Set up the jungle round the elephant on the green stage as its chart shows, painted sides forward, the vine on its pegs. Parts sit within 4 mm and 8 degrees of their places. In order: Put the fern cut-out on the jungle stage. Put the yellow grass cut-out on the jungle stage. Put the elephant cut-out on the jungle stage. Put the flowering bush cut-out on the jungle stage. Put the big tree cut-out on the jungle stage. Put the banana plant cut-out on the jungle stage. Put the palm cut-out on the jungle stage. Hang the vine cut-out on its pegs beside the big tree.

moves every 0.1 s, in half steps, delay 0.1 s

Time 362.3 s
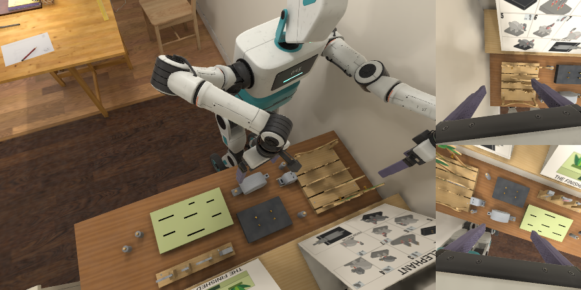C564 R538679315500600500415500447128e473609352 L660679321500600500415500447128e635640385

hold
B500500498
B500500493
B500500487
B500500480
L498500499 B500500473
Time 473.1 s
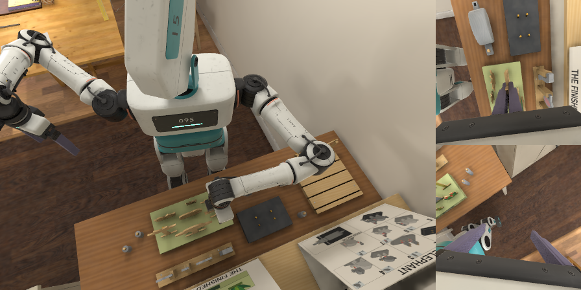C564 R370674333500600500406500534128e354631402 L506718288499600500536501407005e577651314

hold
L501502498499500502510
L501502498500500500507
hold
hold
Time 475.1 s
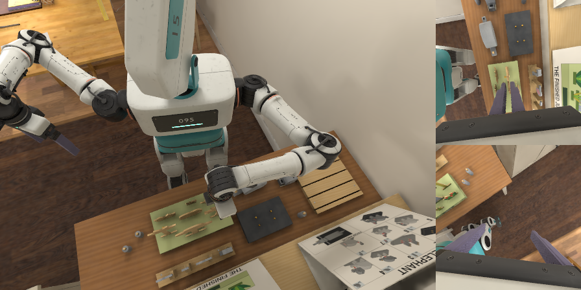C564 R370674333500600500406500534128e354631402 L506694288500600500536501407012e576639315

B500500538
R501498498 L503500500 B500500550
B500500554
R501500498 B500500548
B500500534
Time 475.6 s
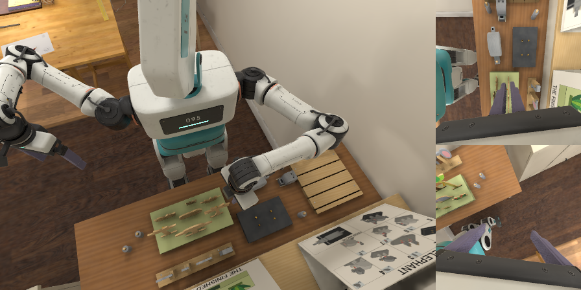C564 R380674316500600500402500518128e353631384 L521695295499600500551501414012e584639330

B500500515
R497500503
hold
hold
hold
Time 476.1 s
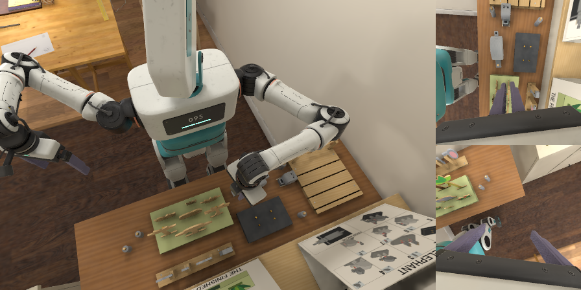C564 R382674313500600500401500514128e353631377 L524694297499600500555501416012e587639337

L511500506500502500518
L524500514500504500500
L546502526500506500500
L565504537500510500500
L580508547500512500500
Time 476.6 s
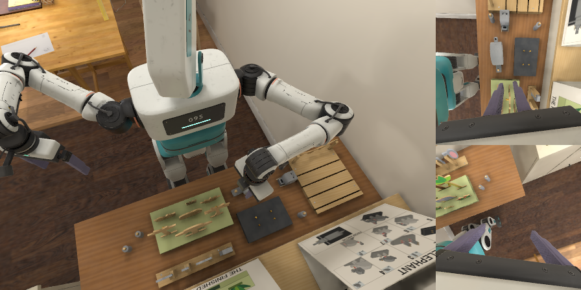C564 R382674313500600500401500514128e353632377 L534695302499600500550500413030e595640345

L587510555501514498500
L586514559501514498500
L582518561501512498500
L579522561501512498500
L578524563498510499500
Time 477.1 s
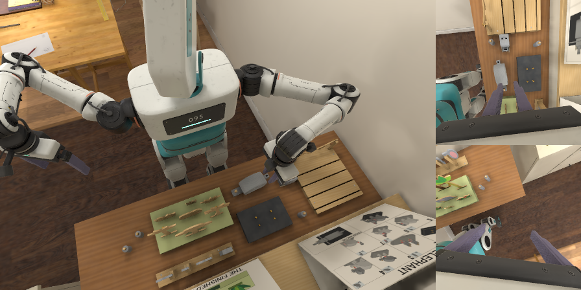C564 R383674313500600500401500514128e353632377 L555699317500600500540500408030e607645366

L575528566494506498500
L573532566491502495500
L567538567489500494500
L563542569489500494500
L559544570491500495500
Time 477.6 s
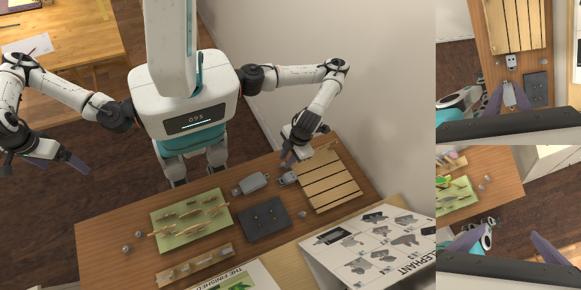C564 R383674313500600500401500514128e353632377 L575708335503600491536491407030e612652401

L559546570491498495500
Re500500500 L560546569489498494500e434506637
L564542567487500494500e421508627
L572536561488500496500e419502607
L580530557491500495500e429498579
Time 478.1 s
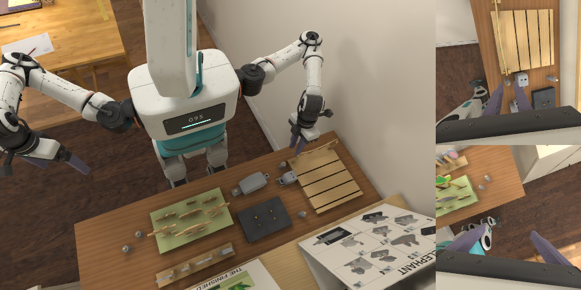C564 R383674313500600500401500514128e353632377 L592720354507598480536479409030e596654439

L589522549493500497500e442500556
L591520543493500497500e459502539
L582526535494500495500e475502521
L568532527495500496500e490502510
L546530516e500502503
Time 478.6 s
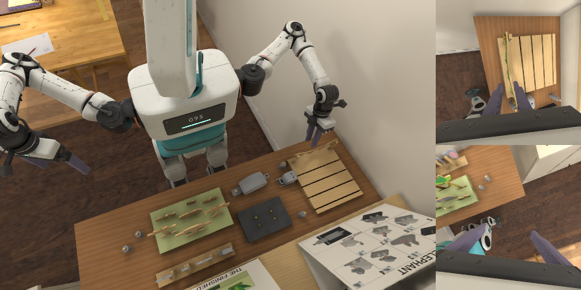C564 R383674313500600500401500514128e353632377 L615727366510596473535471411030e581654454

L524522509e500506497
L510510503e503500500
L504504501e500498500
hold
hold
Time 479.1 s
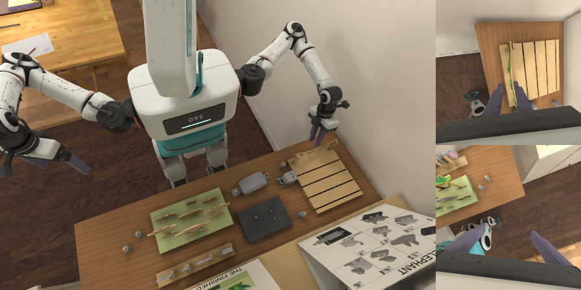C564 R383674313500600500401500514128e353631377 L620732368510596473535471411030e581655454

hold
L500500497503498500500
L502502494507498503500
L503506490515500507500
L506508487521500506500
L505510484525500507500
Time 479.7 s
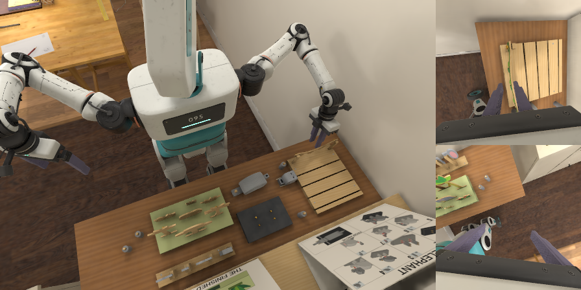C564 R382674313500600500401500514128e353632377 L621732367508597478536477410030e586654450

L504510485525500510500
L503508490521500509500
L502508494516500505500
L501518496509500502500
L502528494
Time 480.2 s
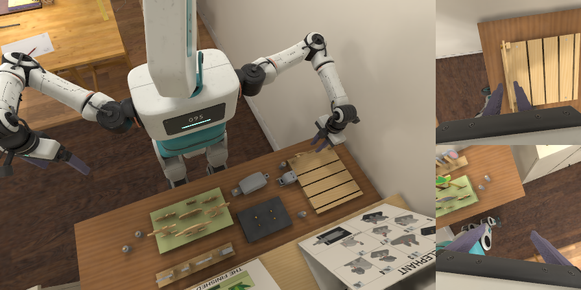C564 R383674313500600500401500514128e353632377 L622735364501600499537499407030e599653435

L503530497
L501526498500500500470
L500516500
L500508500
hold
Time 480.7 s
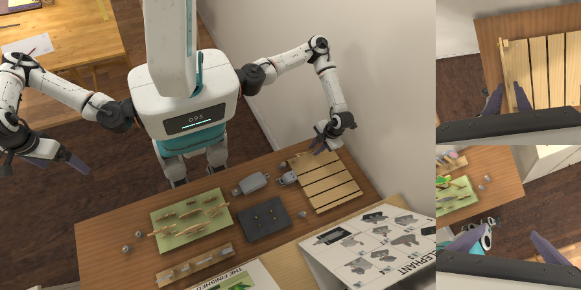C564 R383674313500600500401500514128e353631377 L622742363500600500537500407026e601653432

hold
hold
hold
L500488500
L500472500
L500448500
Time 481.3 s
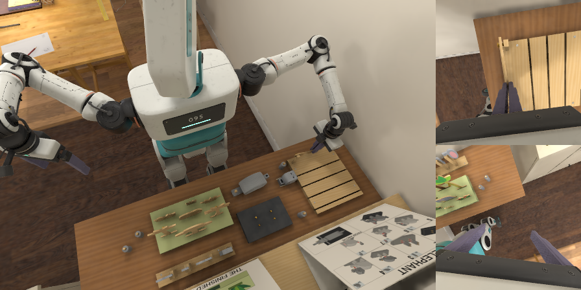C564 R383674313500600500401500514128e353631377 L622741363500600500537500407005e601653432

L498428499e496506512
L486416489e499510504
L472412477
L450428463
L433448449
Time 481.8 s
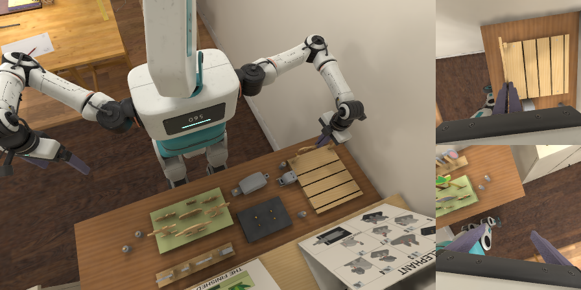C564 R383674313500600500401500514128e353631377 L619721360501600500537499407005e600654433

L422462440
L421466439
L421468439
L421468439
L421470439
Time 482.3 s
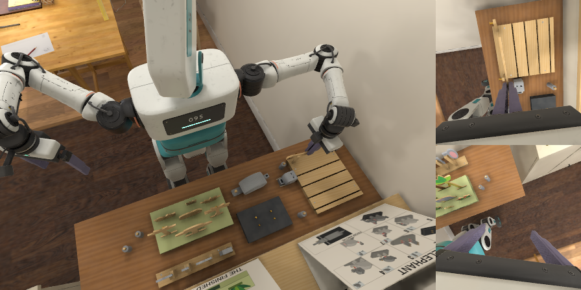C564 R383674313500600500401500514128e353631377 L599709345501600500537500407005e608653418

L420470440
L417472443e511484406
L416474442499502502500e505480401
L414474444e496476397
L412478447
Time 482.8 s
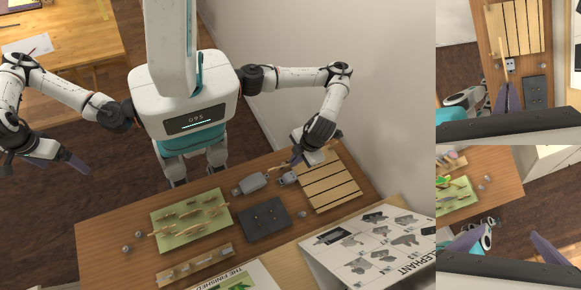C564 R383674313500600500401500514128e353631377 L574700327501600500536500407005e612648386

L412480450
L409480450
L408482452
L407486453
L407486456
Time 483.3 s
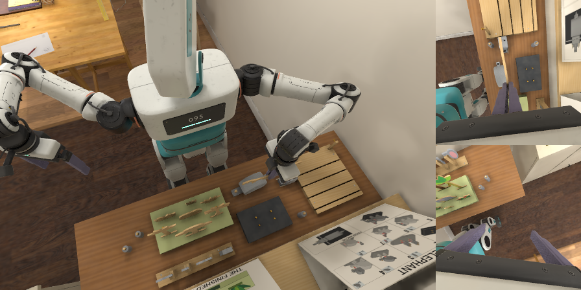C564 R383674313500600500401500514128e353631377 L551695314501600501536500407005e606644362

L406488457e443472418
L405490459e436472423
L403494461
L402496462
L402496465
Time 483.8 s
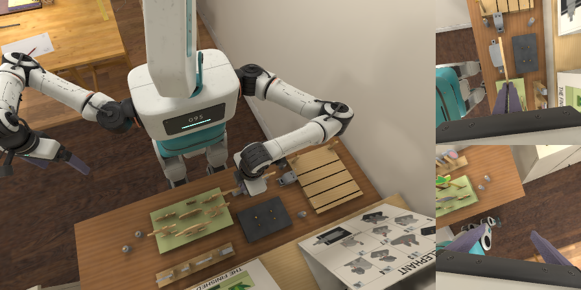C564 R383674313500600500401500514128e353632377 L525692302501600501536500407005e589638339

L402498465
L401500467
L401500469
L403500468
L409500470
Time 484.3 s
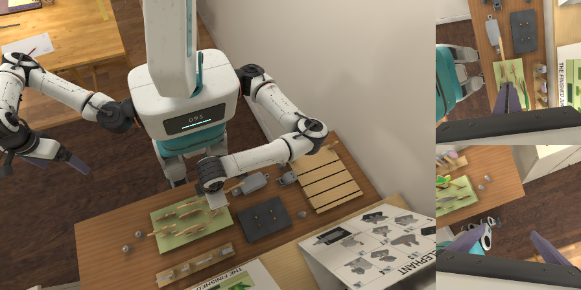C564 R383674313500600500401500514128e353632377 L497692293501600501536500407005e565635323

L420500474
L445500482
L469500488
L485500493
hold
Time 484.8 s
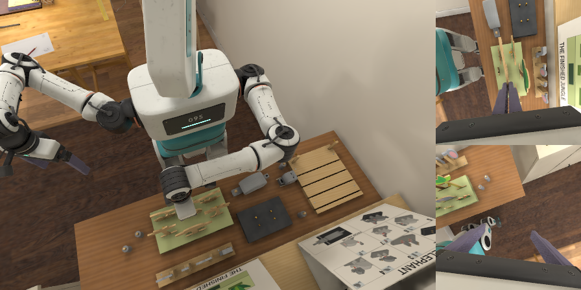C564 R382674313500600500401500514128e353632377 L479692287501600500536500407005e546634318

hold
hold
L501510498
L501524498
L501546498
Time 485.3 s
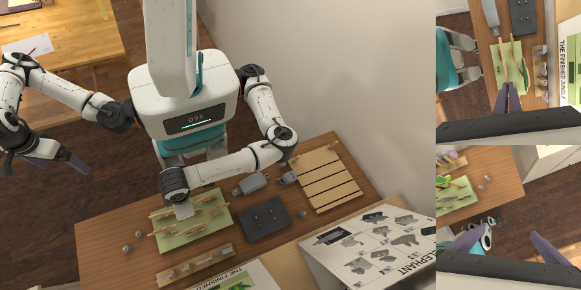C564 R383674313500600500401500514128e353632377 L478694286500600500536500407005e546635317

L501566496
L501584496
L501590496
L503580497
L504564495
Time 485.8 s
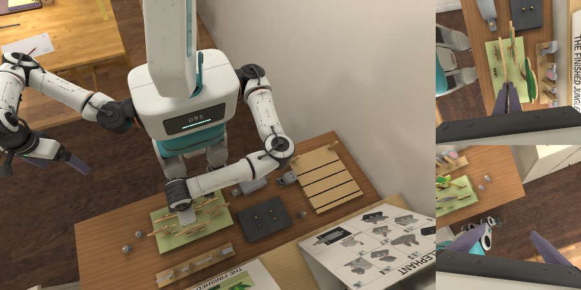C564 R383674313500600500401500514128e353632377 L479714285501600500536500407005e547644316

L504544488
L505528484
L507518482
L505510484
L503502490
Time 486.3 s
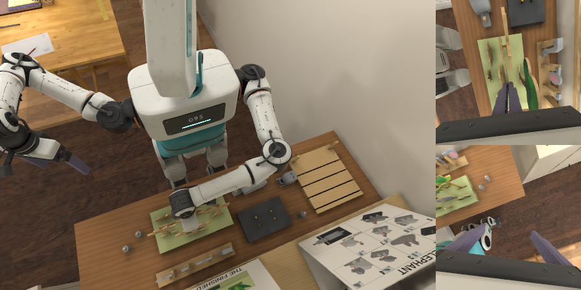C564 R383674313500600500401500514128e353632377 L480724282500600500536500407005e547650315

L501500496
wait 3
L500502500
L500506500
L500510500
L500510500
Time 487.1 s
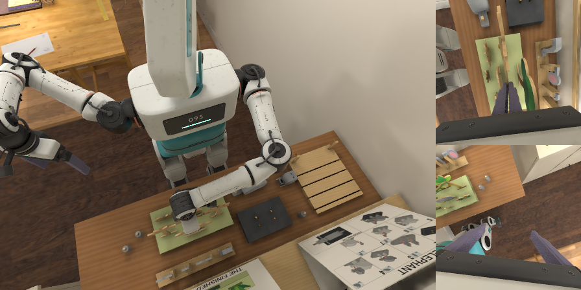C564 R383674313500600500401500514128e353632377 L480725281500600500536500407005e547651315

L500510500
L500510500
L500510500
L500508500
L500508500
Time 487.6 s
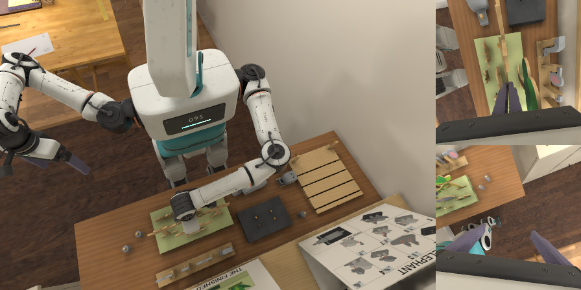C564 R383674313500600500401500514128e353632377 L480727281500600500536500407005e547653315

L500510500
L500508500
hold
hold
L500500500502500501516
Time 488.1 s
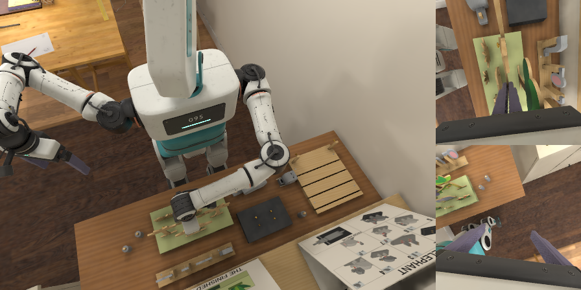C564 R383674313500600500401500514128e353632377 L480729281501600500536500407005e546653315

hold
hold
hold
L500498500
L500488500
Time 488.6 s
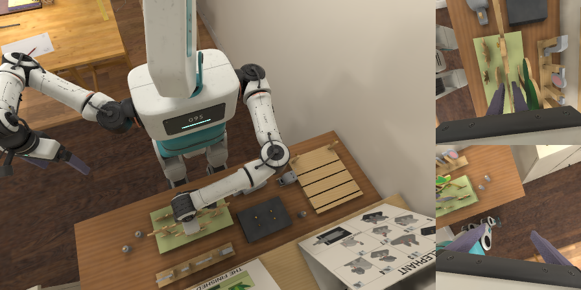C564 R383674313500600500401500514128e353632377 L480729281500600501536501407021e547654315

L500474500
L500450500
L503428500
L500412500
L499404502
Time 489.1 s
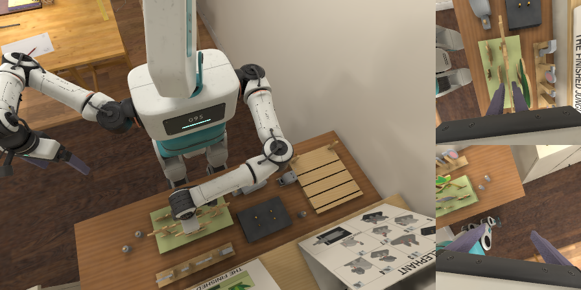C564 R383674313500600500401500514128e353632377 L481716281500600500536500407021e547648315

L501402508
L503406518500500500540
L509428546500500500540
L515452574501500498540
L522470582501500498540
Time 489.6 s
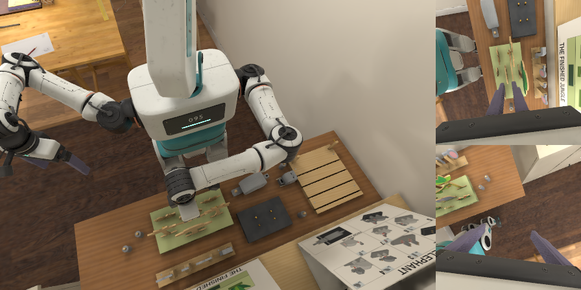C564 R382674313500600500401500514128e353632377 L482693288500600500536500407021e549635318

L522480574501500498540
L519488553501498498540
L512494533503498500540
L506500515503500500540
L502502504502500501540
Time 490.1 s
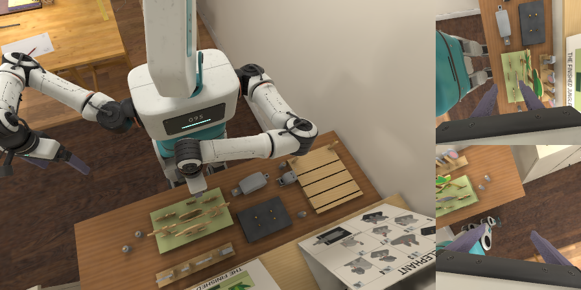C564 R383674313500600500401500514128e353632377 L486688303500600500537500407061e558631321

L499500502500500500539
L499500502
hold
hold
hold
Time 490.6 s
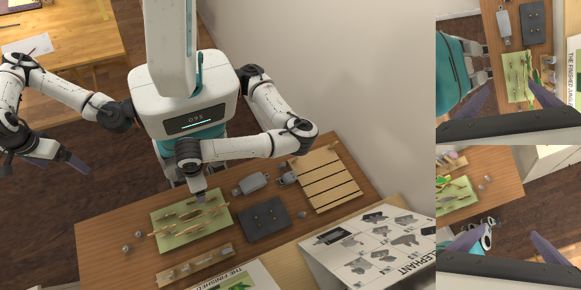C564 R383674313500600500401500514128e353632377 L486688304500600500537500407110e558631321

hold
hold
hold
hold
hold
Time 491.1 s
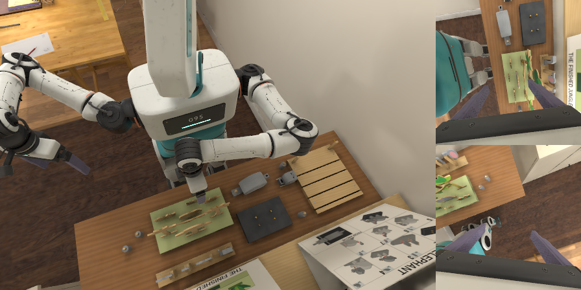C564 R383674313500600500401500514128e353632377 L486688304500600500537500407110e558631321

hold
hold
hold
hold
hold
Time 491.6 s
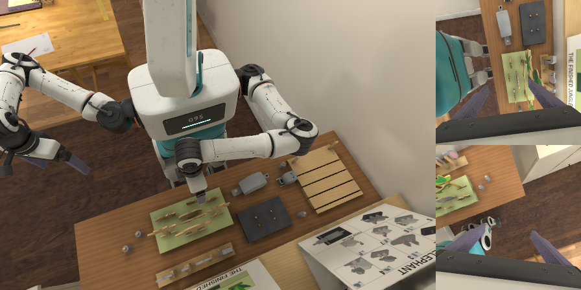C564 R383674313500600500401500514128e353632377 L486688304500600500537500407110e558631321

done
